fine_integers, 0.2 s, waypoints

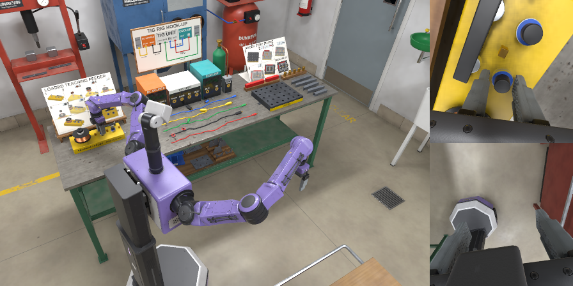R 517 -402 1123, 0 0 -100, 0 -100 0, 94. L 50 737 922, 0 0 -100, 12 -99 0, 34. Base. Camera -372 -952 2197, 47 59 -65, 79 -62 0
51658,-40178,112339,-31415,10,-1,9400,4972,73743,92194,-31355,-1848,15,3367,0,0,0

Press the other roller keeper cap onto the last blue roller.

51646,-40204,112322,-31414,13,-2,9400,4903,73688,93279,-31354,-1848,-2,3367,-14,-1,-6
